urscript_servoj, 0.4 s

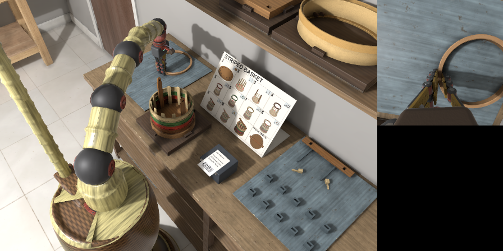R joints -33 62 13 39 0 65 -66, 721 456 28, 1 0 -100, 99 16 1, 11. Torso joints 205. Base. Camera -149 -652 1223, 44 47 -77, 70 -71 -3
servoj([-0.5833, 1.0744, 0.2284, 0.6846, -0.0018, 1.1418, -1.1445])
rq_move(234)
set_torso([0.205])
set_base([0.000, 0.000, 0.0000])

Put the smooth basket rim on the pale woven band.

servoj([-0.5842, 1.0004, 0.2213, 0.7204, -0.0021, 1.1851, -1.1438])
rq_move(255)
set_base([0.000, 0.000, 0.0001])
